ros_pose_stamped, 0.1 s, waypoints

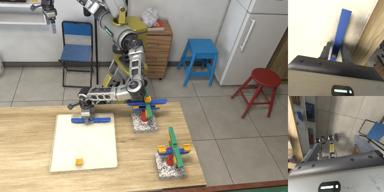R 387 -259 343, 0 0 -100, 0 -100 0, 110. L 403 298 27, 0 0 -100, -43 -90 0, 34. Base. Camera 751 1262 1204, -44 -58 -69, -84 53 10
right_pose: {position: {x: 0.3870, y: -0.2588, z: 0.3430}, orientation: {x: 1.000, y: 0.000, z: 0.000, w: 0.000}}
right_gripper: {position: 0.1100}
left_pose: {position: {x: 0.4032, y: 0.2978, z: 0.0274}, orientation: {x: -0.975, y: 0.221, z: 0.002, w: 0.001}}
left_gripper: {position: 0.0340}
base: {forward: 0.0000, left: 0.0000, turn_left: 0.000}

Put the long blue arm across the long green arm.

left_pose: {position: {x: 0.4033, y: 0.2980, z: 0.0278}, orientation: {x: -0.975, y: 0.221, z: 0.001, w: 0.001}}
left_gripper: {position: 0.0000}
